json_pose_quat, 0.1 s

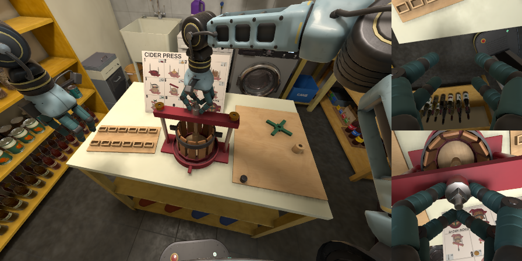R 525 -40 1083, 0 2 -100, 40 92 2, 23, tips 19 -18 131, 19 21 131, -19 5 126, -19 -5 126. L 421 300 1105, 0 0 -100, -40 -91 0, 43, tips 19 30 131, 19 -30 131, -19 -29 131, -19 29 131. Base. Head -4 50. Camera 130 -4 1421, 64 -5 -77, -7 -100 0
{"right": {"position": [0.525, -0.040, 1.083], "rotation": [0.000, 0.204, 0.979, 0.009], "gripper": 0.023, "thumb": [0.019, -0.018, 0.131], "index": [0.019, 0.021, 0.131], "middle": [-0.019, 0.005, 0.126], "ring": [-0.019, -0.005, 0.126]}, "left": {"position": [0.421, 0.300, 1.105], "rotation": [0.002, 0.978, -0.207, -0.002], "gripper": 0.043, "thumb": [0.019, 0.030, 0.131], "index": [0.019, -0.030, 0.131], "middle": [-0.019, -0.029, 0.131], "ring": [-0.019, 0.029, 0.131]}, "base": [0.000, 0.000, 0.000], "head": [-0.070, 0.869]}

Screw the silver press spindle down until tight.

{"right": {"position": [0.526, -0.040, 1.084], "rotation": [0.000, 0.212, 0.977, 0.008], "gripper": 0.008, "thumb": [0.018, 0.012, 0.115], "index": [0.019, -0.023, 0.103], "middle": [-0.019, -0.019, 0.109], "ring": [-0.019, 0.019, 0.109]}}
